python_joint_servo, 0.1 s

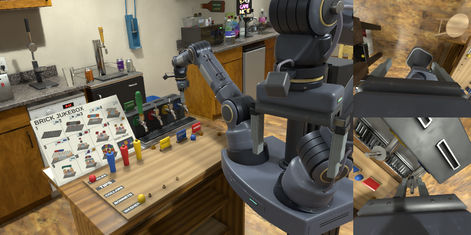R joints 83 35 -11 51 7 74 -75, 71 -779 145, 0 0 -100, -29 -96 0, 27. L joints -18 -5 -21 79 -22 104 17, 330 368 429, 0 0 -100, 42 -91 0, 110. Torso joints 513. Base. Camera 631 677 674, -31 -87 -38, -93 36 -8
right.servo_j([1.456, 0.616, -0.199, 0.898, 0.130, 1.288, -1.316])
right.gripper.move(0.027)
left.servo_j([-0.318, -0.091, -0.366, 1.378, -0.391, 1.815, 0.290])
left.gripper.move(0.110)
torso.move(0.513)
base.move(0.000, 0.000, 0.000)

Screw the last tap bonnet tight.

right.servo_j([1.412, 0.617, -0.286, 0.907, 0.190, 1.288, -0.855])
right.gripper.move(0.020)
left.servo_j([-0.317, -0.091, -0.368, 1.378, -0.390, 1.814, 0.287])
